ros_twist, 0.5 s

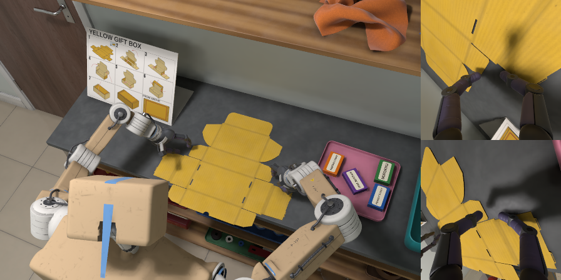R 529 -189 25, 29 41 -86, -48 -72 -50, 28, tips 0 -23 146, 0 21 146. L 532 188 27, 29 -40 -87, -49 71 -50, 35, tips 0 25 145, 0 -26 146. Base. Camera -177 -414 1397, 47 31 -83, 40 -91 -11

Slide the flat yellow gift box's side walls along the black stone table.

right_twist: {linear: {x: -0.061, y: -0.006, z: 0.038}, angular: {x: 0.05, y: 0.02, z: 0.15}}
right_gripper: {position: 0.034}
right_thumb: {thumb_x: 0.000, thumb_y: 0.000, thumb_z: 0.000}
right_index: {index_x: 0.000, index_y: 0.003, index_z: 0.000}
left_twist: {linear: {x: -0.047, y: 0.004, z: 0.035}, angular: {x: 0.08, y: -0.06, z: -0.17}}
left_gripper: {position: 0.043}
left_thumb: {thumb_x: 0.000, thumb_y: 0.003, thumb_z: 0.002}
left_index: {index_x: 0.000, index_y: 0.000, index_z: 0.000}
cmd_vel: {linear: {x: 0.000, y: 0.000}, angular: {z: 0.000}}
